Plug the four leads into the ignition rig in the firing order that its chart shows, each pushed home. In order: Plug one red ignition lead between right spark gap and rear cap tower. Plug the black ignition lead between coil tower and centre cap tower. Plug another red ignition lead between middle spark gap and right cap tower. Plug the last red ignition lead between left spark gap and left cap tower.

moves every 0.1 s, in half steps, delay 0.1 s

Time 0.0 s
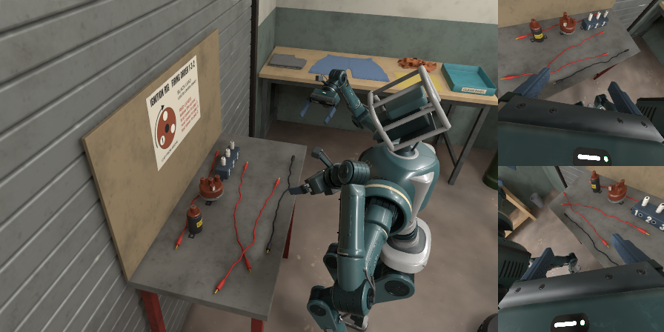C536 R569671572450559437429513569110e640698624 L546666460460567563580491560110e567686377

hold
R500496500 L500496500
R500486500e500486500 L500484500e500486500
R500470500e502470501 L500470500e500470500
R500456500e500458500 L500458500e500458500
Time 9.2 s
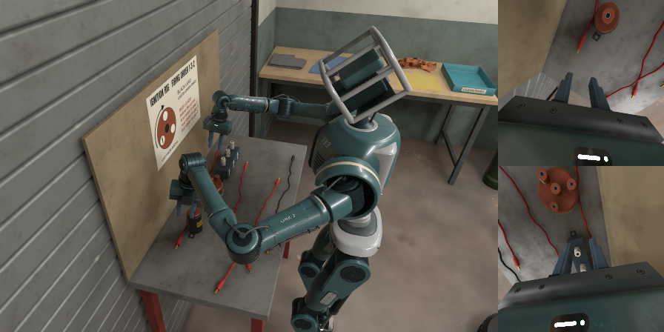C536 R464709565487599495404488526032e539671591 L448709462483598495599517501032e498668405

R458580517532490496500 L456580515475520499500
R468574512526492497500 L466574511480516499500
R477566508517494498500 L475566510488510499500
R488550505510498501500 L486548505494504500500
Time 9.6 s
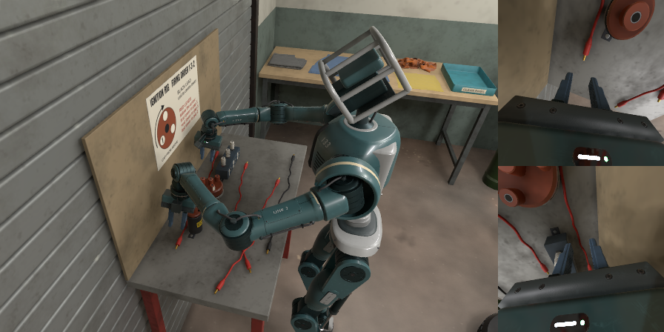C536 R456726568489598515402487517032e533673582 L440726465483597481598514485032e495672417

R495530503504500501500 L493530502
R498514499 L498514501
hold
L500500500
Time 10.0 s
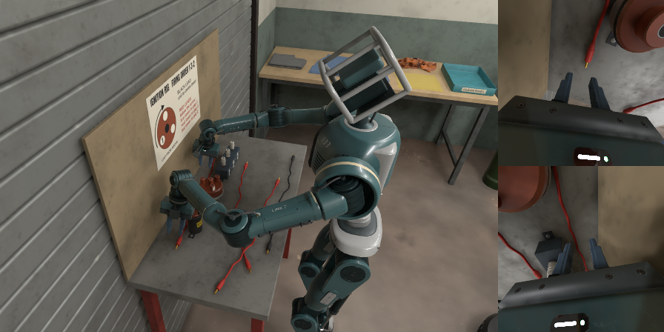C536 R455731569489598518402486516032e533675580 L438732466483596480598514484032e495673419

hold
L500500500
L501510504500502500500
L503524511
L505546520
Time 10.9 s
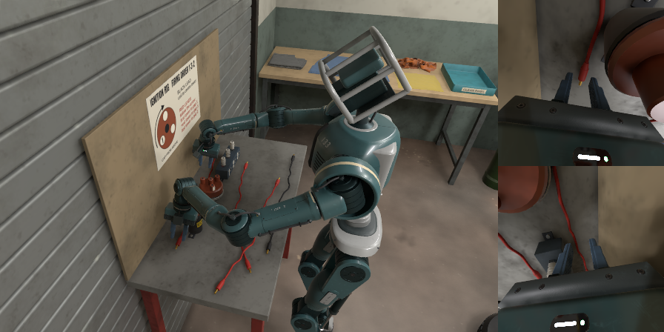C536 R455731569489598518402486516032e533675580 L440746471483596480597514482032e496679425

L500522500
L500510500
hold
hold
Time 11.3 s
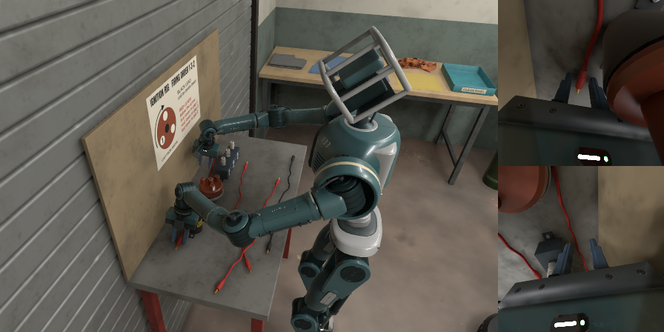C536 R455731569489598518402486516032e533675580 L440749471483596480597514482032e497680426

L500500500500500500468
hold
hold
hold
hold
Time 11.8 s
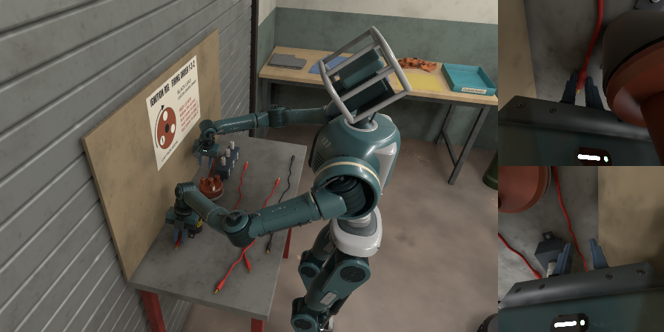C536 R455731569489598518402486516032e533675580 L440749471483596480597514482015e497680425

hold
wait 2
L497496487
L493494471
L490494447
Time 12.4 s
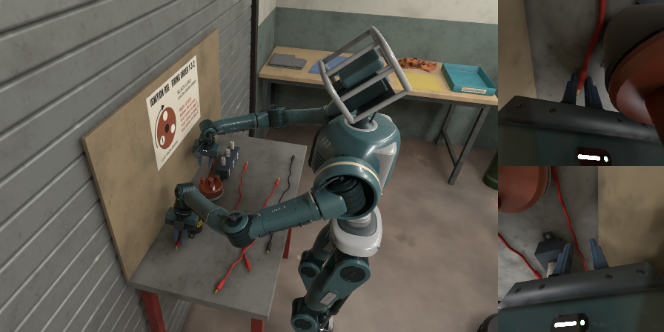C536 R455731569489598518402486516032e533675580 L439748468483596480597514482014e497680423

L487498428
L486500417
L486500415
L486500417
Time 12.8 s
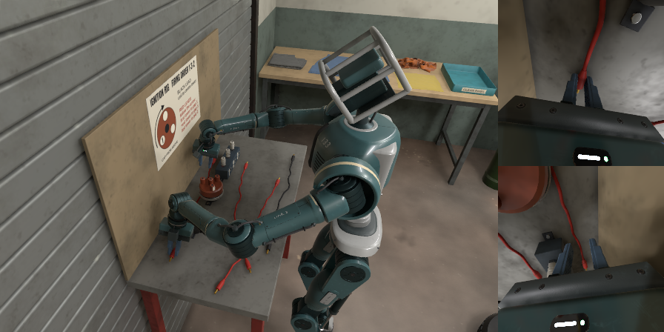C536 R455731569489598518402486516032e533675580 L436748451483596480597514482014e499679412

L484500417
L484500415
L486500417
L486500422
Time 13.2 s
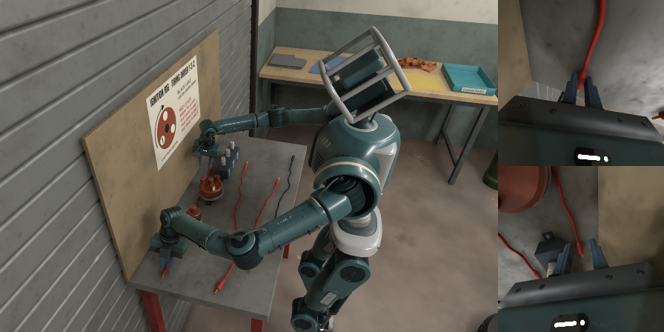C536 R455731569489598518402486516032e533675580 L433748434483596480597514482014e502677402

L488500432
L491500450
L494500469
L497500487
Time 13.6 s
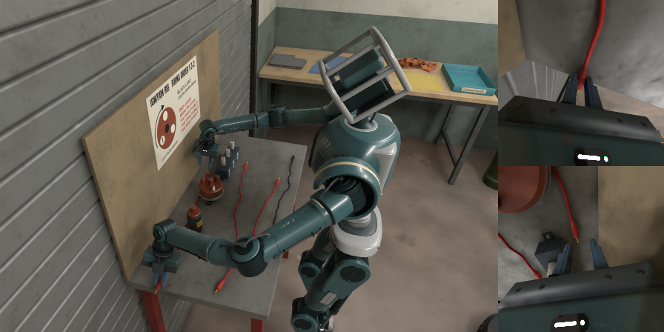C536 R455731569489598518402486516032e533675580 L431748422483596480597514482014e504676397

L499500496
hold
hold
R501510498505500497500
R501522498510502494500
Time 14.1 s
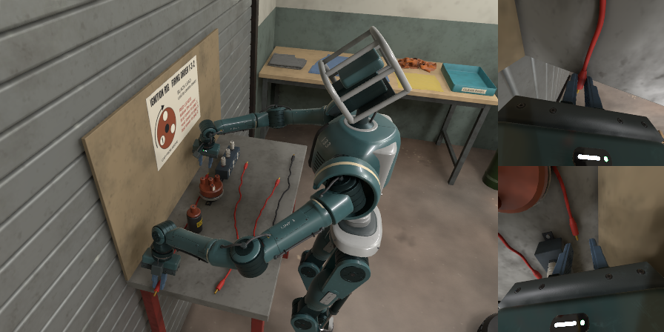C536 R455732569490598519402486516032e532675580 L431748422483596480597514482014e504676397

R501540496517504490500
R502552494522506487500
R504558493518504488500
R503554497512502493500
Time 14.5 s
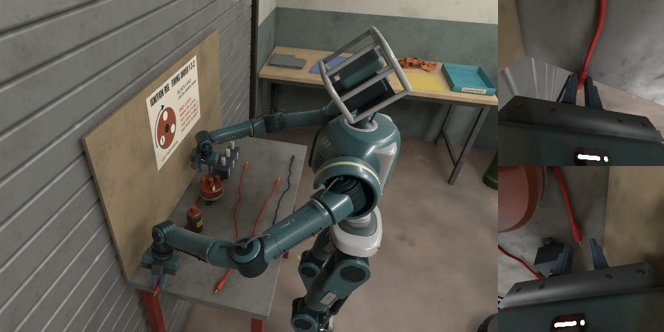C536 R456742567498595531402492518032e528677569 L431748422483596480597514482014e504676397

R502540501
R500526500
hold
hold
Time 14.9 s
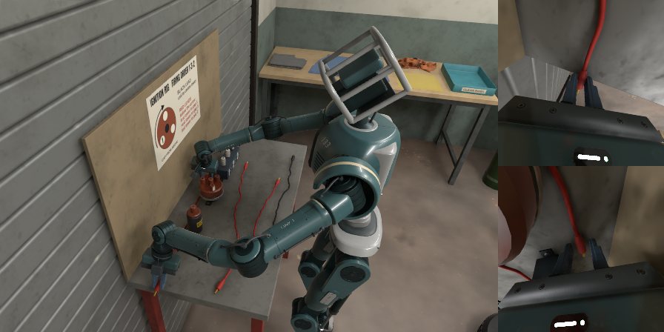C536 R456748567500594534402493518032e527679564 L431748422483596480597514482014e504676397

R500502500500500500468
hold
R498502499
R498502501
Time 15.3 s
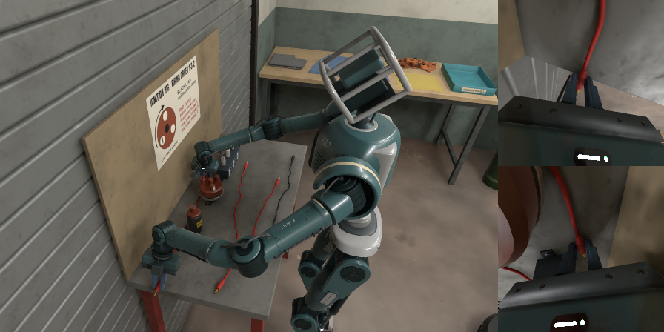C536 R456748567500594534402493518015e527679564 L431748422483596480597514482014e504676397

hold
hold
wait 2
R498486499 L493484504
R498464499 L486464506
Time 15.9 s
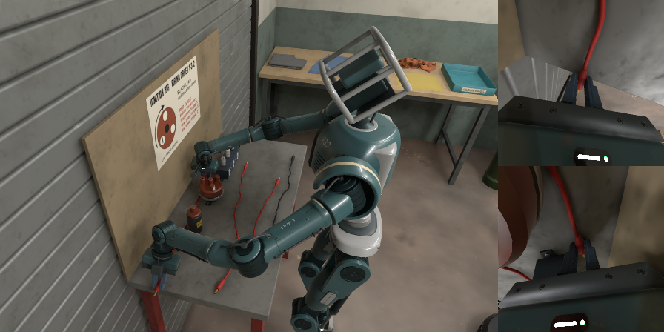C536 R456748567500594534402493518014e527679565 L430747422483596480597514482014e503675397

R498430499 L476434510
R498406499e500468529 L475410514
R503392503e501464534 L486396521
R512392510498502499500 L500394529502500501500
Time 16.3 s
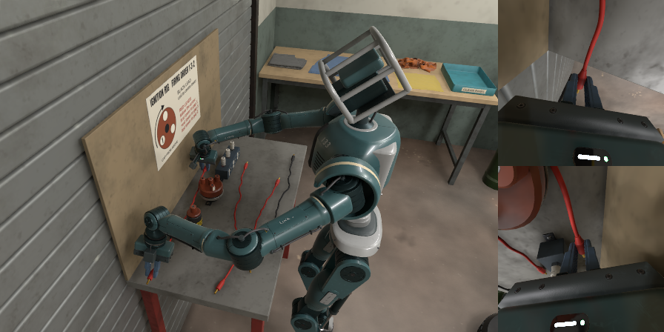C536 R456730567499594534402493518014e527673571 L426730425483596480597514482014e500669399

R520400516490506506500 L511400542511498499500
R525414523482510512500 L519412557521496500500
R527432528475512516500 L522430564529496500500
R529446529472514519500 L523444567534496499500
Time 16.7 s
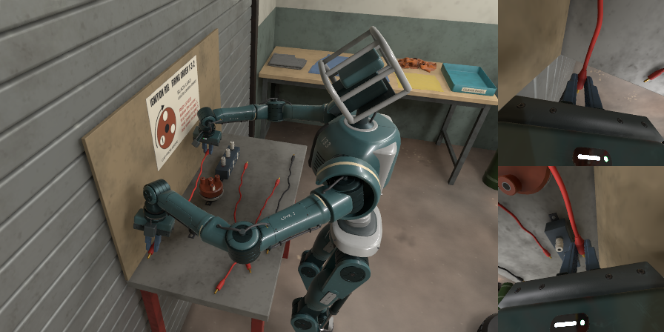C536 R461711572493597523404487525014e533667585 L429711436483598492598516486014e500663397

R531458531469516521500 L522456570536494498500
R530466533469516521500 L523462575538494498500
R532470536469516521500 L524468579538494498500
R535474539469514521500 L525472582535496499500
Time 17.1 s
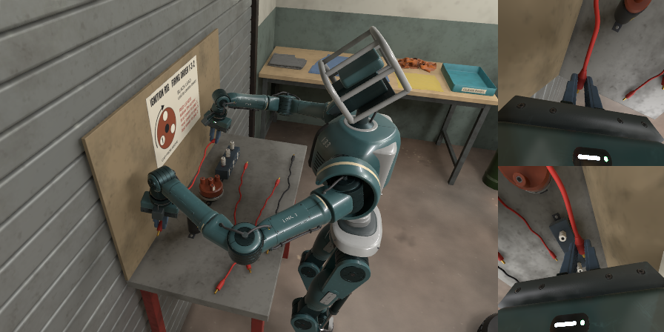C536 R467703579480598504410480539014e547669600 L434702452484597518598517495014e501663396

R536478541469514521500 L526478586535496499500
R536482543469516521500 L527480590535494499500
R535488545469516521500 L527484590535494499500
R535492545469514521500 L527488590535496499500
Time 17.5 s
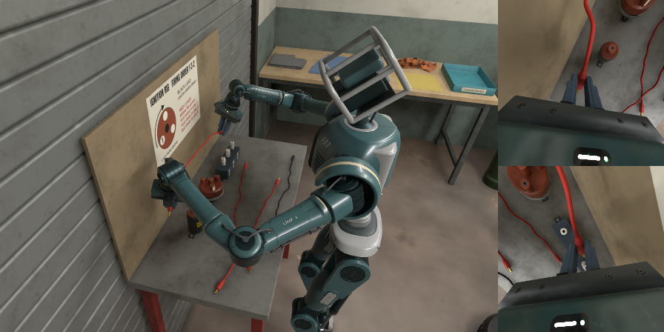C536 R475698588464592486419477554014e564672610 L439698471482589541598517504014e501667397

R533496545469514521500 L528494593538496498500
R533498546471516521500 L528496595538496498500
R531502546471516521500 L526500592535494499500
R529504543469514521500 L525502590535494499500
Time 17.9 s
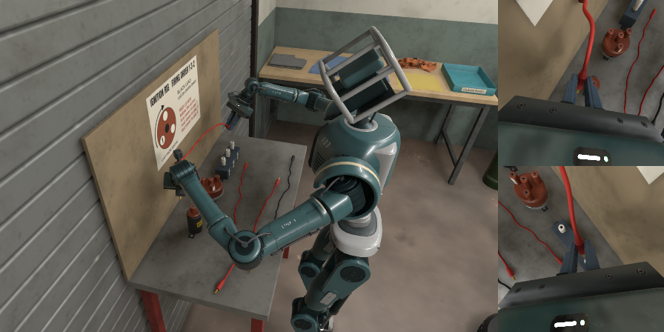C536 R482698598448581472429478567014e583672616 L445697491481576563598514512014e502674400

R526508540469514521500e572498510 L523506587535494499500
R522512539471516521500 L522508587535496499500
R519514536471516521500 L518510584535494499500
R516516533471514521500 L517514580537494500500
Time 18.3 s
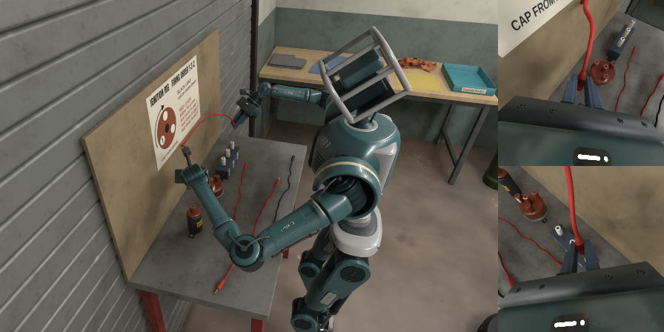C536 R487700606433564462440484579014e598671618 L450698509479557579598510519006e503683405

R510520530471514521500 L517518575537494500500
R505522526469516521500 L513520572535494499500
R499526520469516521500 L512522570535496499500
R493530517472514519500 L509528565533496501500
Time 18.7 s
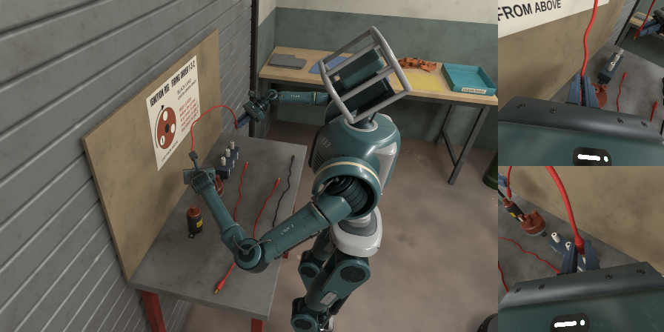C536 R488704611421544458451494587014e604674617 L453703525476535591597503524005e507695413

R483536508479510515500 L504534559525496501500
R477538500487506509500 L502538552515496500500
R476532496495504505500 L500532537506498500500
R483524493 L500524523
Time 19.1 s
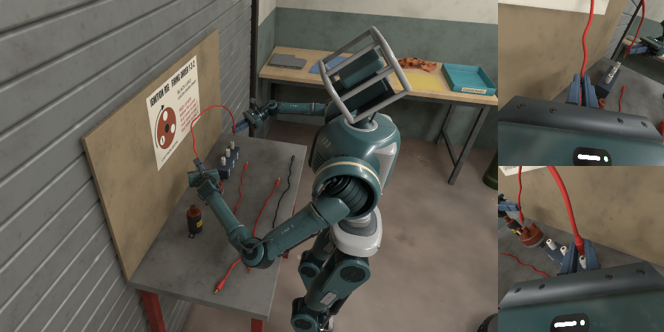C536 R484712612415533459456500590014e602685613 L454710536474523594596500527005e511702422

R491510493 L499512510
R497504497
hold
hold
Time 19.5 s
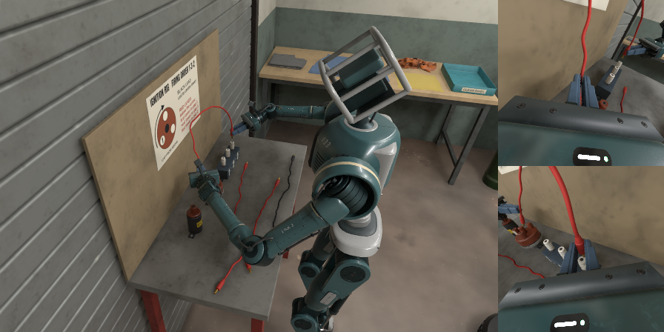C536 R483713612415533459457500590014e601686612 L454712537474523594596500527005e511703424

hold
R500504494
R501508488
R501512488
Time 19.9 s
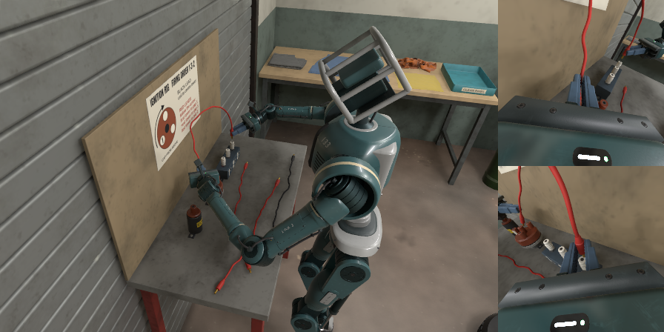C536 R483714610415533459457500590014e601686612 L454712537474523594596500527005e511703424

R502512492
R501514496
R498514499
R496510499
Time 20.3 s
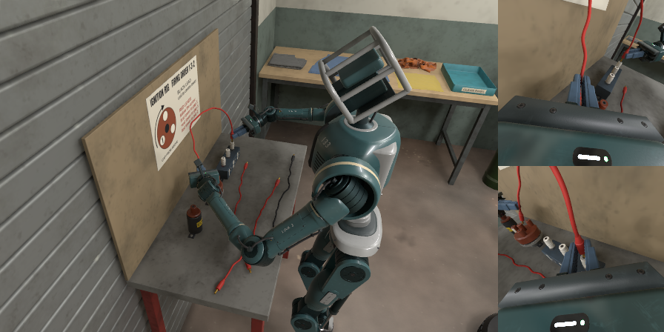C536 R483717609415533459457500590014e601688611 L454711537474523594596500527005e511703424

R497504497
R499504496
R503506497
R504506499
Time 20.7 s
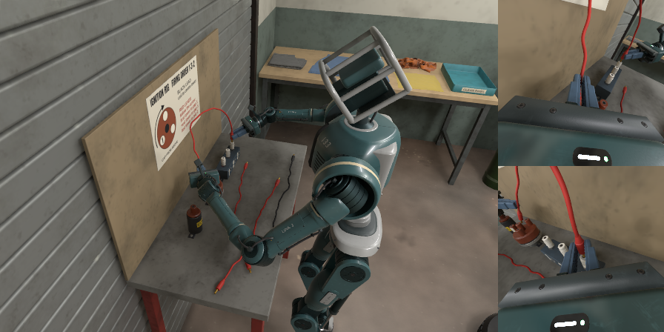C536 R483717609415533459457500590014e601688611 L454711537474523594596500527005e511703424

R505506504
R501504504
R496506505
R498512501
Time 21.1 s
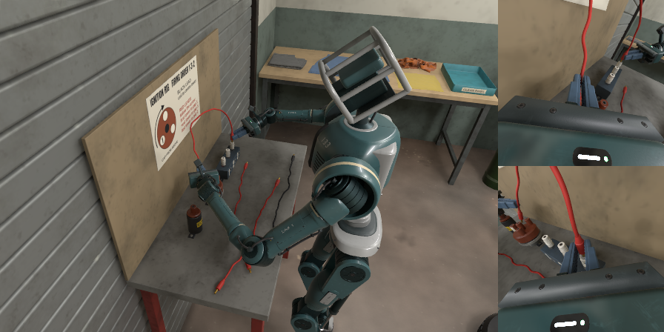C536 R483718609415533459456500590014e600689611 L454711537474523594596500527005e511703424

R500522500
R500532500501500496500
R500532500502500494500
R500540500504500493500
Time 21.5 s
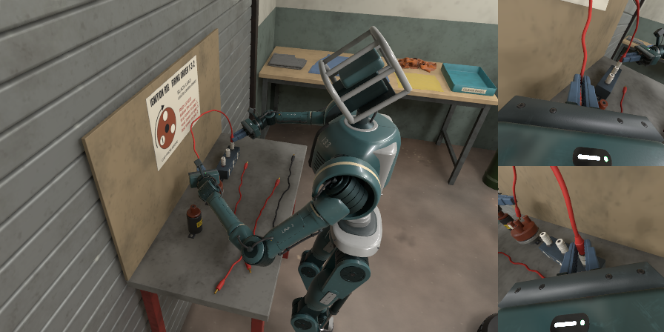C536 R483721609415533459456500590014e599691610 L454711537474523594596500527005e511703424

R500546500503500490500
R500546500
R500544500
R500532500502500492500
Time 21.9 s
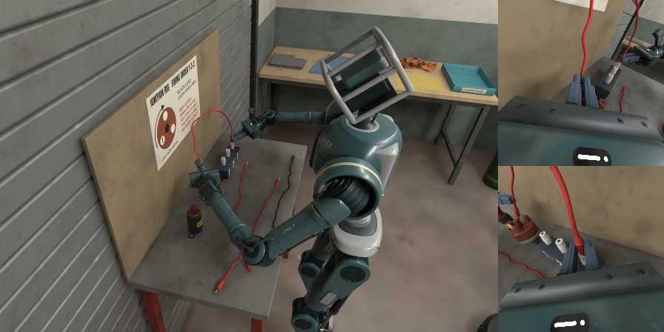C536 R483721609415533459456500590014e599691609 L454711537474523594596501527005e511703424

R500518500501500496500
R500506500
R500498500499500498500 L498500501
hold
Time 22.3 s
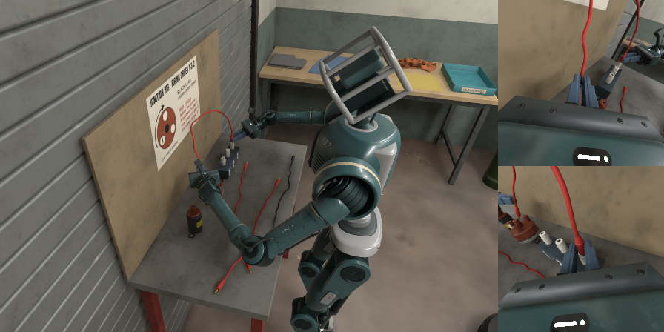C536 R483721609415533459456500590014e600691610 L454712537474523594596500527005e511703424

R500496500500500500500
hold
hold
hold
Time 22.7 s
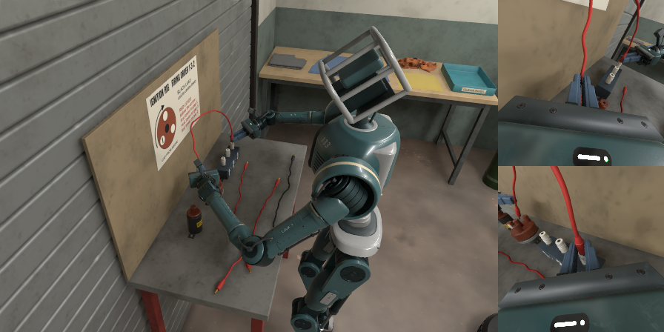C536 R483721609415533459456500590014e600690610 L454711537474523594596500527005e511703424

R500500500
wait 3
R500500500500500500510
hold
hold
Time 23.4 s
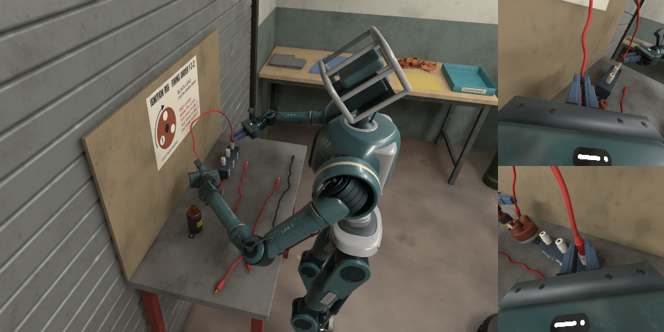C536 R483721609415533459456500590024e600690610 L454711537474523594596500527005e511703424

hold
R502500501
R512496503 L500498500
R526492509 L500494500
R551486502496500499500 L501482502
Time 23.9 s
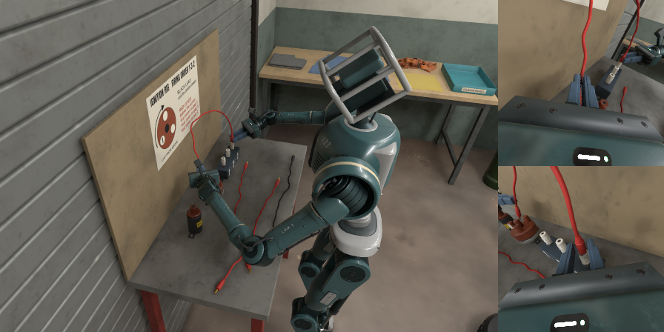C536 R484720610415533459457500590024e602689610 L454711537474523594596500527005e511703424

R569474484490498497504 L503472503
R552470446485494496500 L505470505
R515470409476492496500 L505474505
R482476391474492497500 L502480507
